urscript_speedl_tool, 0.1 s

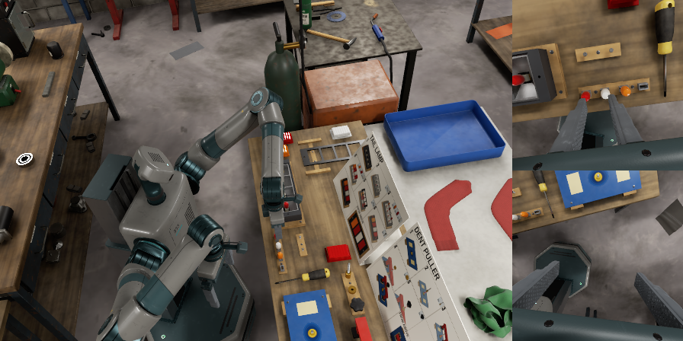R -227 1195 639, 0 100 0, -27 0 -96, 128. L -73 1434 965, 0 100 1, 12 1 -99, 37. Base. Camera 1541, -8 75 66, 99 11 0

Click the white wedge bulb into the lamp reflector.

speedl(in_tool([0.000, 0.000, 0.000, 0.00, 0.00, 0.00]), a=5) # right
rq_move(0) # right
speedl(in_tool([-0.006, 0.003, 0.084, 0.00, 0.00, 0.00]), a=5) # left
rq_move(183) # left
set_base([0.000, 0.000, 0.00])
